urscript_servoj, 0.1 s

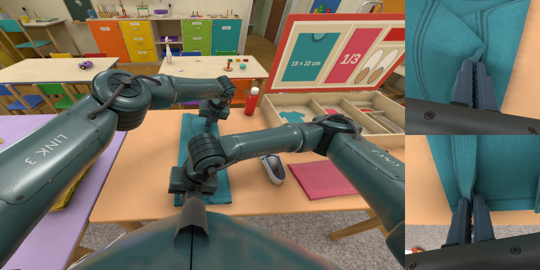R joints 73 20 -89 124 -110 81 -76, 283 35 22, 1 26 -97, 1 -97 -26, 5. L joints 95 -16 -121 42 -84 72 -123, 596 -53 28, 30 19 -93, 0 -98 -20, 4. Torso joints 255. Base. Head -3 45. Camera 110 -4 445, 71 -4 -71, -5 -100 0
servoj([1.2698, 0.3417, -1.5533, 2.1728, -1.9213, 1.4086, -1.3306]) # right
rq_move(243) # right
servoj([1.6493, -0.2826, -2.1121, 0.7269, -1.4630, 1.2543, -2.1457]) # left
rq_move(247) # left
set_torso([0.255])
set_base([0.000, 0.000, 0.0000])
set_head([-0.0509, 0.7870])

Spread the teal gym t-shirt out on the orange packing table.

servoj([1.2765, 0.3317, -1.5555, 2.1662, -1.9117, 1.4234, -1.3267]) # right
rq_move(239) # right
servoj([1.6522, -0.2838, -2.1141, 0.7304, -1.4677, 1.2497, -2.1382]) # left
rq_move(224) # left
set_base([0.000, 0.000, -0.0006])
set_head([-0.0491, 0.7867])
